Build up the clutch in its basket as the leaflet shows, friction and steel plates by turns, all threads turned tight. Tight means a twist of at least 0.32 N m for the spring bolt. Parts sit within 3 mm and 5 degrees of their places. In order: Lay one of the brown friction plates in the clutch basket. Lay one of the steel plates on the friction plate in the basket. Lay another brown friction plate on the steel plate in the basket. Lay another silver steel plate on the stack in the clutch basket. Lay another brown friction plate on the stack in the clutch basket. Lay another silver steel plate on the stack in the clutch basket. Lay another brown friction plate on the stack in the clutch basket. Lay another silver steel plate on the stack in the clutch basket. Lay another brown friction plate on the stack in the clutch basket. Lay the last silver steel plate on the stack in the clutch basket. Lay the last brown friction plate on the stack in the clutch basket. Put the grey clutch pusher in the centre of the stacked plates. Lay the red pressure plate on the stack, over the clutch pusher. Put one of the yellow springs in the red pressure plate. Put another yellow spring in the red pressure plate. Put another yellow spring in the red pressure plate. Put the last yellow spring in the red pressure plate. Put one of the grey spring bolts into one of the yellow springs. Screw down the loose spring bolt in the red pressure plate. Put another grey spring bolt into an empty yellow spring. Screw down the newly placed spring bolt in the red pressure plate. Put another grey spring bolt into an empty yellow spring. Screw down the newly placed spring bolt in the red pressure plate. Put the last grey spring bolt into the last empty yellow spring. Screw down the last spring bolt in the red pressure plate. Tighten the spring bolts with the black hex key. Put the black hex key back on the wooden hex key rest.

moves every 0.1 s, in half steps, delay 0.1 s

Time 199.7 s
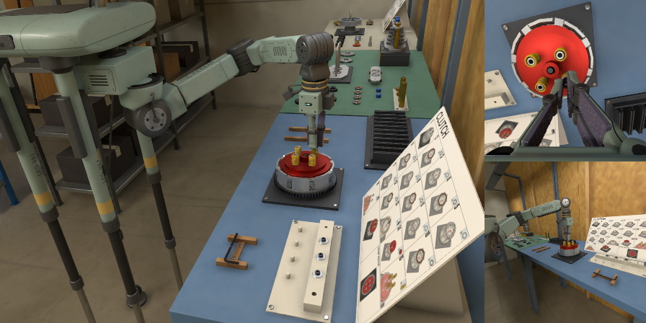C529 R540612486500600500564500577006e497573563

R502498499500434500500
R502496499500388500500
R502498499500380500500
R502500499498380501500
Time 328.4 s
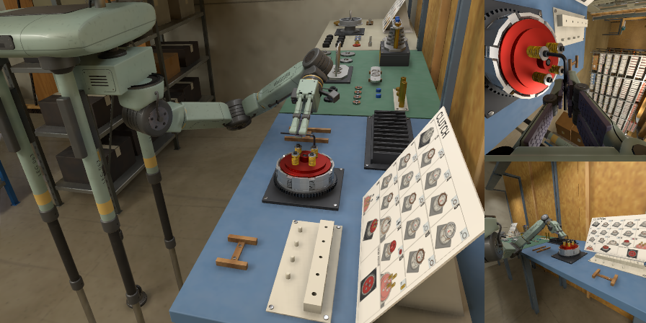C529 R531607493467551420481414453004e485626576

hold
R500500500500490500500
R497500495502480499500
R497498495502478499500
R497496495500480500500
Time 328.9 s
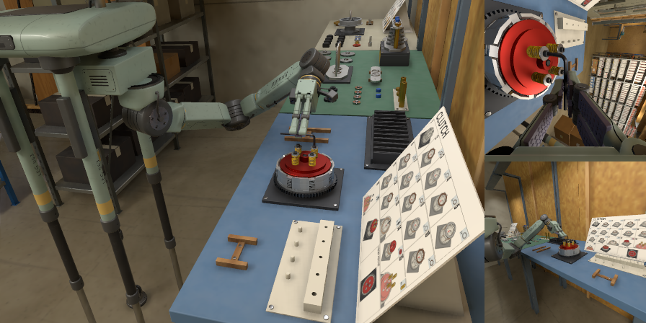C529 R530607492474552418485414451005e481628579

R499492498
R500488500
R499488498500498500500
R495490496
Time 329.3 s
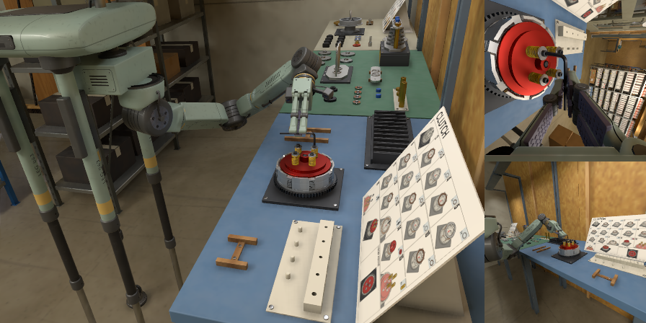C529 R530605491479551417489414450004e480627580

R485490490500494500500
R471488482500490500500
R457492474500486500500
R450498469498484501500
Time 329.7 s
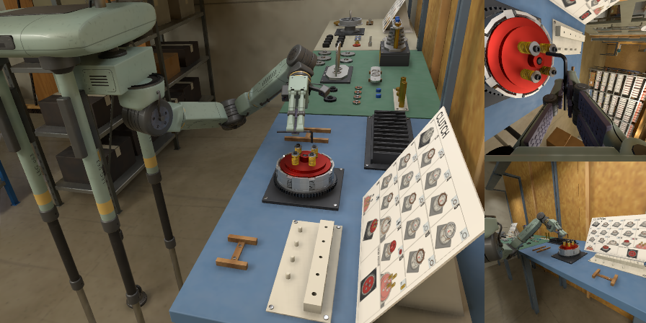C529 R526603488484552416491414449004e478628582

R451502471498484501500
R458504476498486501500
R475506485500492500500
R489506493500496500500
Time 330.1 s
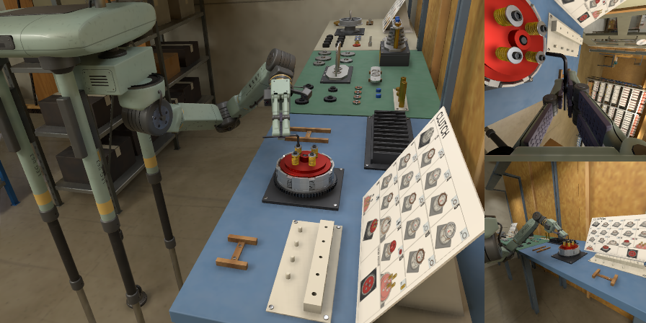C529 R516603483493551414497414449004e473632584

R496504498
hold
hold
hold
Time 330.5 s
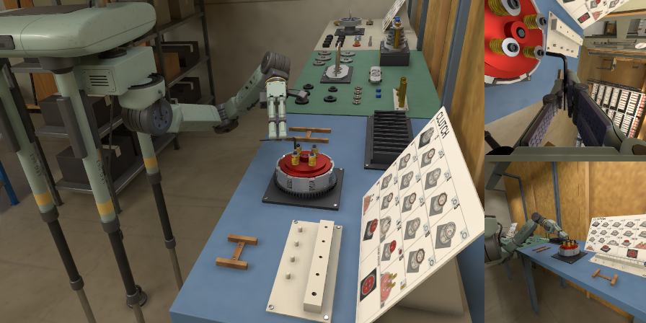C529 R515604482494551414498414449004e472632584

R501504502503508501500
R502508503505514501500
R502510503505512501500
R502510503503508501500
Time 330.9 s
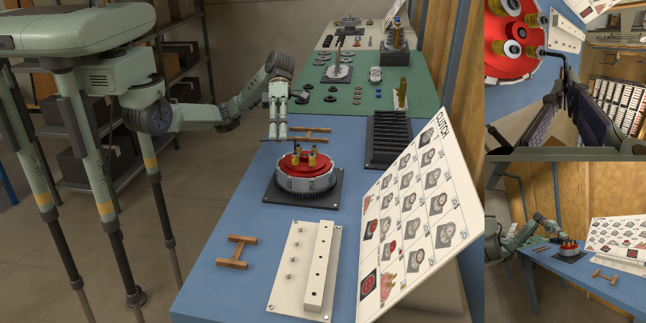C529 R516606483488553416495415447004e474631584

R501508502502506499500
R501508502500508500500
hold
hold
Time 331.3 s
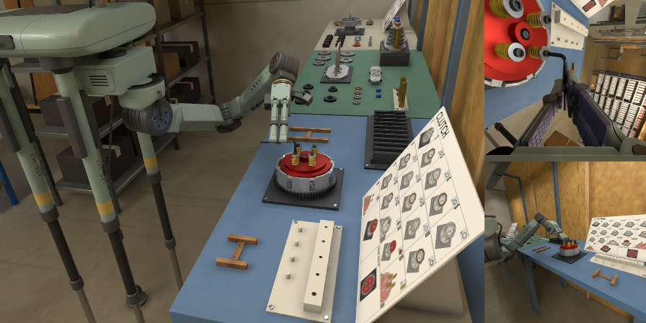C529 R516607483484553417492415447004e475631583

hold
R503500505500512500500
R506500510500526500500
R507498512500532500500
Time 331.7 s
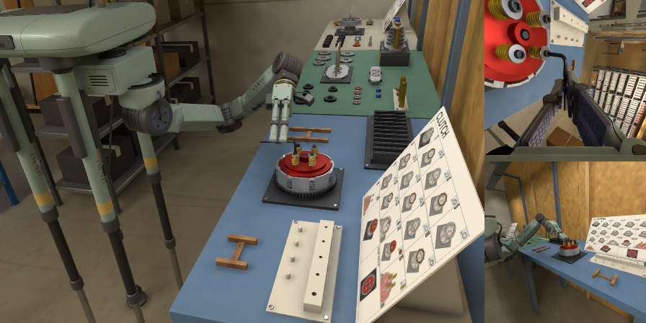C529 R516607484476553419488415448004e478630581

R507500512502532499500
R509500511502532499500
R510500513501532497500
R512500512501532497500
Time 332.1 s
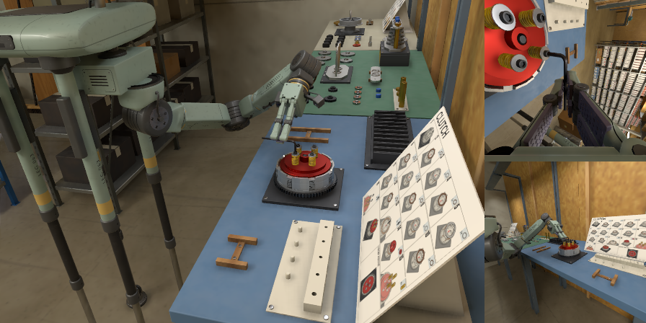C529 R518607486458553426476415452005e485627576

R512500512501530497500
R509500508500518500500e519478489
hold
R505500504501502497500
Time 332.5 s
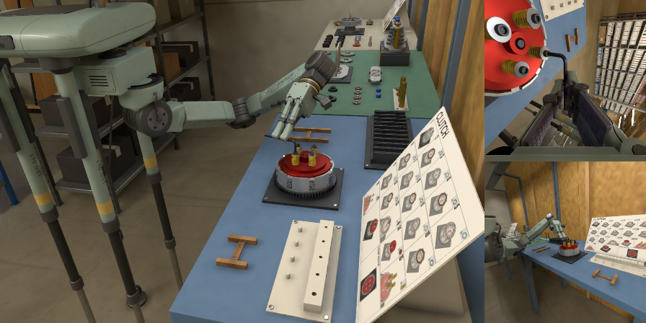C529 R519607487448553433470415456005e489623573

hold
hold
R500500500499488498500
R495500496499478498500
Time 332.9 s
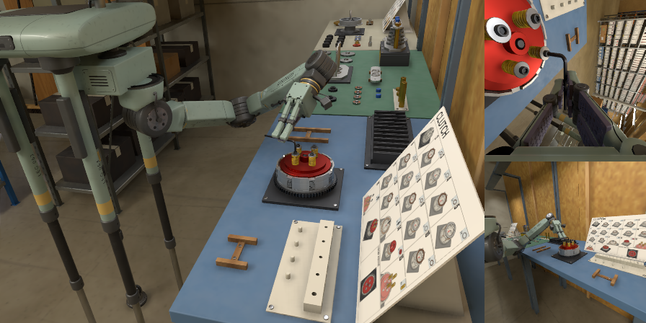C529 R519607487450553432470415455005e488623574

R494498494500478500500
R497496495500482500500
R498492497500488500500
R499488498
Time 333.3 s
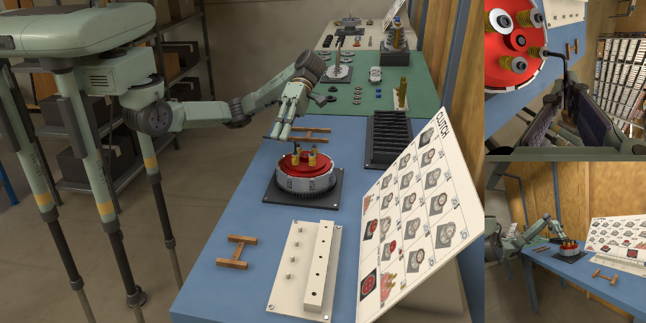C529 R518606486459553426476416452004e485625577

R500488500
R500488500
R498484497501502497500
R493480488501506490500
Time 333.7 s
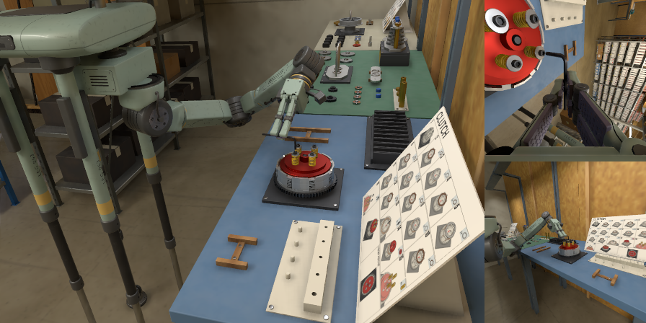C529 R518603486460554426476416452004e485623577

R484482472501512478500
R474486455502520464500
R464496438505528449500
R456506424508532438500
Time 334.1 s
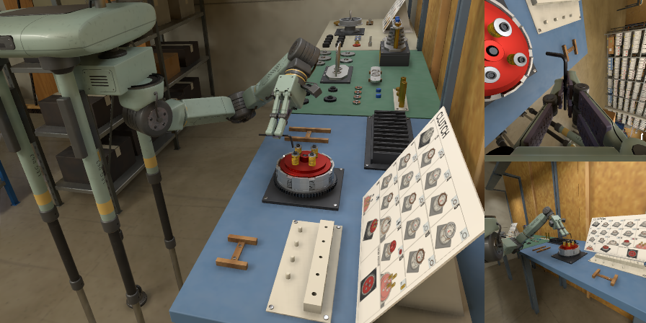C529 R513601477465566433449427455004e491617573

R453518419510532434500
R453528419511532431500
R453540419515530431500
R454546418518528432500
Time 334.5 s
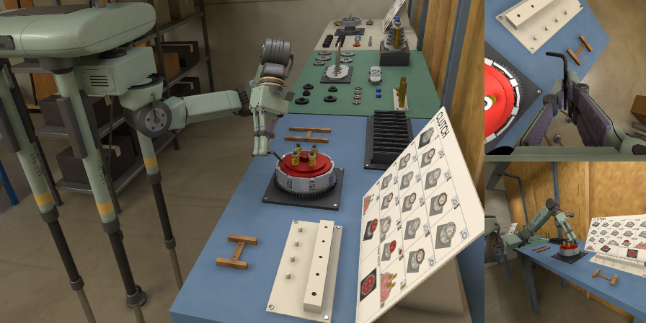C529 R503606459488584447412467467005e499607565

R454550418522530434500
R453552419527532436500e547420401
R454550421534532439500e545408374
R453550419537532441500
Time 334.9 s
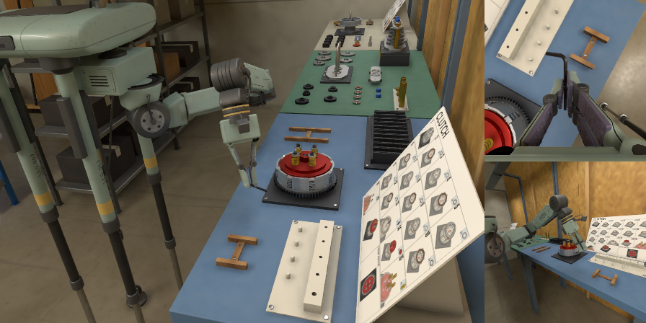C529 R493617442520591464402516487005e509590545

R453550419540532446500
R454550421541530451500
R461548430532522460500
R469548444523516473500
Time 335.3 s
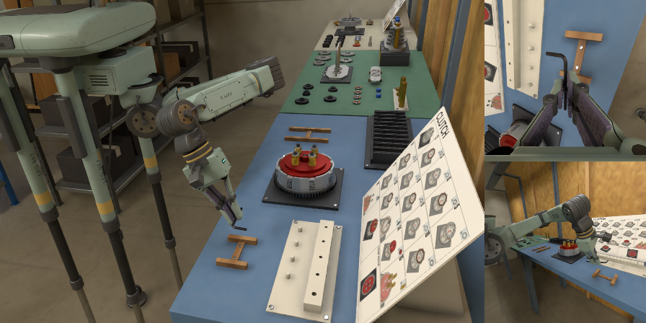C529 R484628425546587483414549517004e509572508

R478548462516510484500
R488544479508504493500
R495536491
R499526498
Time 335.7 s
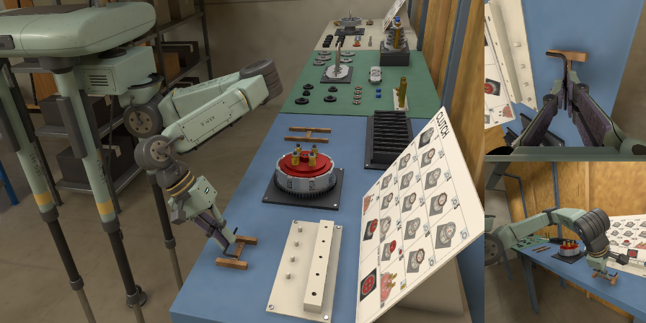C529 R481637420552584488419554524004e507572495

R500516500
R500508500
hold
hold
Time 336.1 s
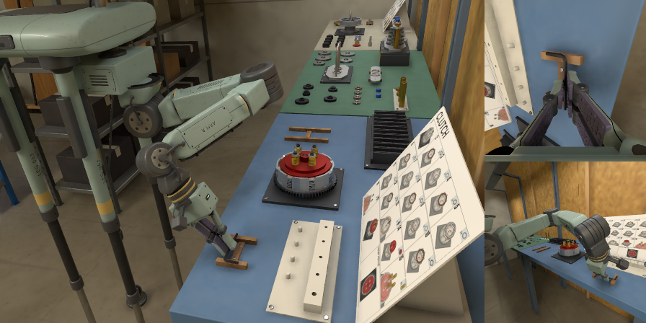C529 R481639420552584487419554524004e507573495

R500502500500500500510
R500502500500500500509
hold
hold
R500498500
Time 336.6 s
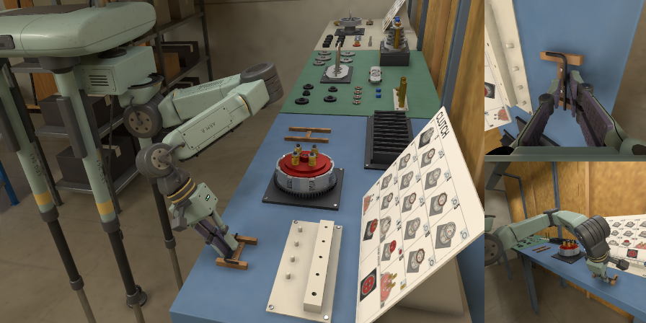C529 R481639420552584488419554524015e507573495

R498494501
R495490503
R489480504
R484470505
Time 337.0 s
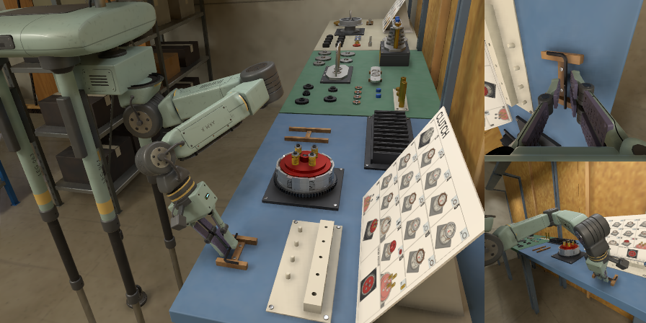C529 R480638420552585488419553524015e507572495

R483458503e494486497
R483450503500500500514e492480498
R486438504e491474501
R488434503500500500526
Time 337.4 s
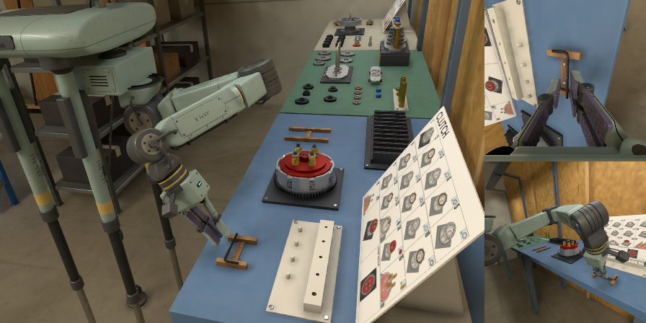C529 R476628421552584487419554524019e506568495

R492438502
R494448501502500499519
R496462500
R497476499
